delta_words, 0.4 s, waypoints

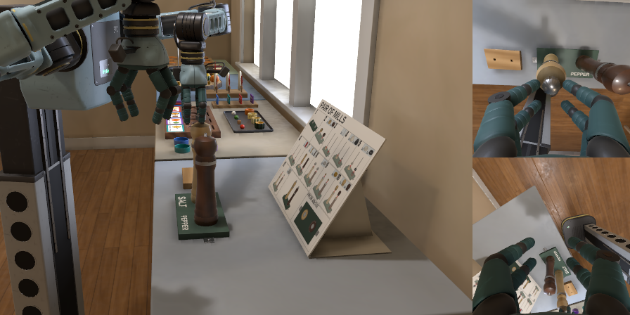R -160 200 873, 0 100 0, -95 0 32, 48, tips 18 -32 131, 19 32 131, -19 32 131, -19 -32 131. L -105 292 1239, 0 100 0, 18 0 -98, 32, tips 18 25 131, 19 -24 131, -19 -24 131, -19 24 131. Base. Camera 542, 0 31 95, 100 -1 0

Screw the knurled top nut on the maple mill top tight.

R right 0 tipaway 0 close 1t500500499i500500500m500500500r500500500 L right 12 near 14 ccw 64 open 1t500500500i500500500m500500500r500499499 B500500500
